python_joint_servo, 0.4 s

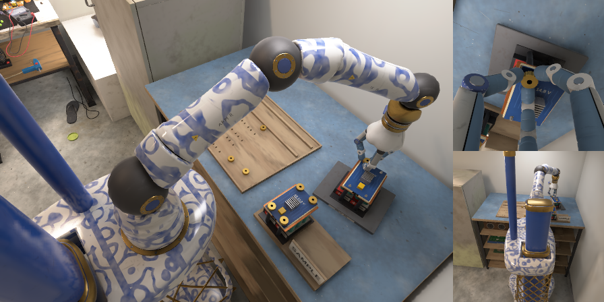R joints 0 57 -39 63 34 72 53, 621 -196 961, 0 1 -100, 1 -100 -1, 16, tips 0 -15 146, 16 7 146, -14 7 146. Torso joints 569. Base. Camera 16 -317 1597, 38 48 -79, 79 -61 2
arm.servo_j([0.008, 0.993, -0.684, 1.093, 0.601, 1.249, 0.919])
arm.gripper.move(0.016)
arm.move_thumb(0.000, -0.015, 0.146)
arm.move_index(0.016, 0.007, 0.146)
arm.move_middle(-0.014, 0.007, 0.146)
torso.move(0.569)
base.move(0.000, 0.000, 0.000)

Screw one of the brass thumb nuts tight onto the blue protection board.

arm.servo_j([-0.054, 1.056, -0.852, 1.079, 0.750, 1.308, 1.774])
arm.gripper.move(0.001)
arm.move_thumb(-0.001, -0.007, 0.143)
arm.move_index(0.005, 0.004, 0.142)
arm.move_middle(-0.004, -0.001, 0.141)
